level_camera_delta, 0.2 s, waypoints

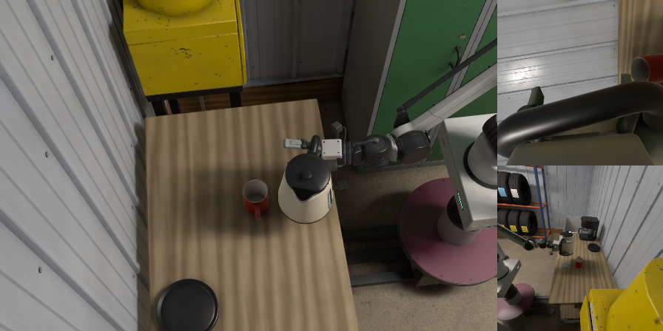R 34 1534 822, -100 9 3, 9 100 3, 121. Base. Camera 1793, -4 89 46, 100 5 0

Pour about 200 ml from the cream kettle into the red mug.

R520520600505533489504 B501500500
